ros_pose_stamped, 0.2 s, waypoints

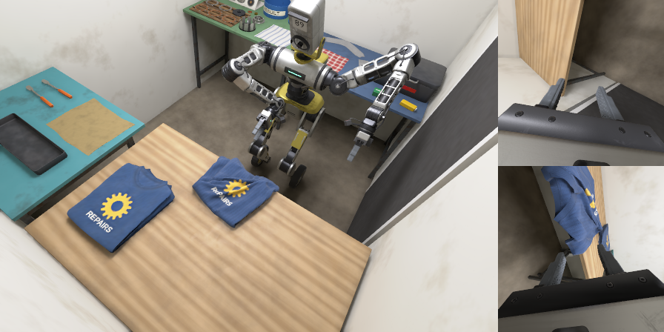R 418 -14 863, 93 0 -37, 37 0 93, 60. L 355 436 959, 67 3 -75, -75 -3 -67, 60. Base. Camera 1250 403 1841, -53 -28 -80, -55 83 8
right_pose: {position: {x: 0.4177, y: -0.0143, z: 0.8629}, orientation: {x: 0.586, y: 0.586, z: 0.395, w: 0.396}}
right_gripper: {position: 0.0604}
left_pose: {position: {x: 0.3547, y: 0.4358, z: 0.9587}, orientation: {x: -0.672, y: 0.649, z: -0.247, w: 0.257}}
left_gripper: {position: 0.0600}
base: {forward: 0.0000, left: 0.0000, turn_left: 0.000}

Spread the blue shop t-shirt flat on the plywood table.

right_pose: {position: {x: 0.4262, y: -0.0334, z: 0.8438}, orientation: {x: 0.566, y: 0.567, z: 0.421, w: 0.424}}
left_pose: {position: {x: 0.3545, y: 0.4359, z: 0.9586}, orientation: {x: -0.672, y: 0.649, z: -0.247, w: 0.257}}
base: {forward: 0.0001, left: 0.0000, turn_left: 0.000}
